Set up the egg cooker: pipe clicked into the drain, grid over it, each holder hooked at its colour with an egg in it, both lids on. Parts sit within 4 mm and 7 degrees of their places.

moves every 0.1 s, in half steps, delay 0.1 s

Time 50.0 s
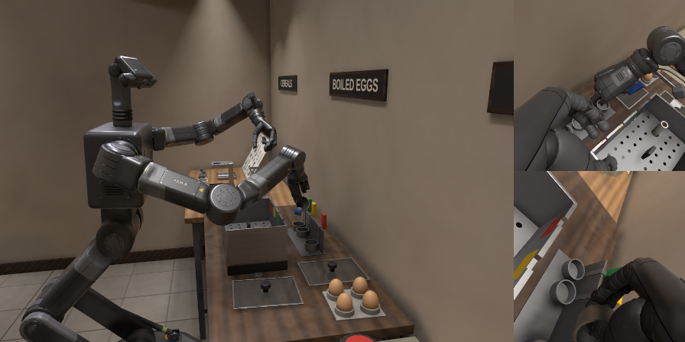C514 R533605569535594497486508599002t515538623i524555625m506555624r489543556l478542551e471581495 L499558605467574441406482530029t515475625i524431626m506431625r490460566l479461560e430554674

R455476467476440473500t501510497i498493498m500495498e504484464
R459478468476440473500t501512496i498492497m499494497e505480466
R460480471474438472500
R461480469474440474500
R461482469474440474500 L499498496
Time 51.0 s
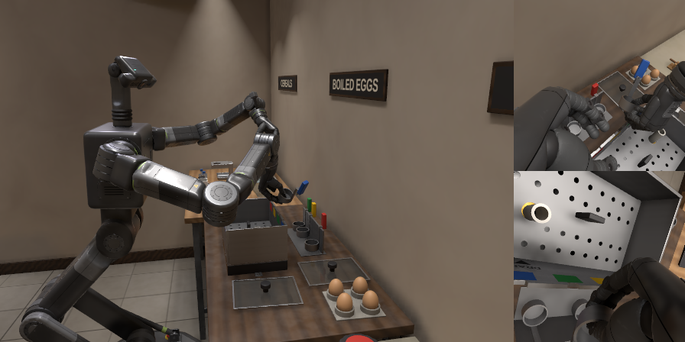C514 R516596556569571517429561534001t515539623i524555625m505554624r489543556l478542551e470574478 L504557593469575442405481527029t515475625i524431626m506431625r490460566l479461560e438552668

R461488467476440473500 L537486388516480496500
R459486466474438472500 L538486384518476495500e560450423
R459488466476440475500 L538486388518476495500e556446416
R460488464476442475500 L538488390516480496500e551454410
R460488464478446475500 L535488400511486497500e542462412
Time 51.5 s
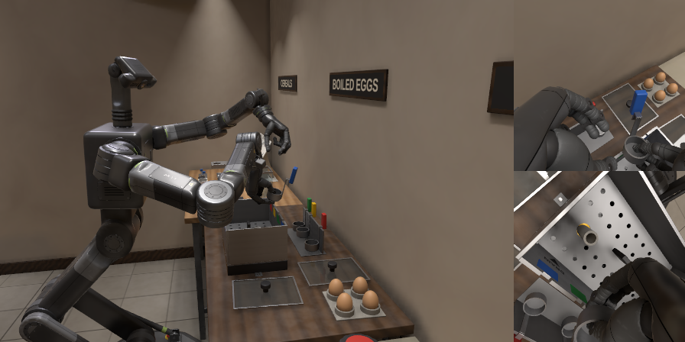C514 R506594549569561539440578485001t515539623i524554625m505554624r489543556l478542551e468570469 L514555567481583448402482508029t515475625i524431626m506431625r490460566l479461560e451541649

R461490467482460481500 L528492420
R467488475490474489500t501511497m500493497 L519490445
R478492488 L509494473
R488494497498496499500
hold
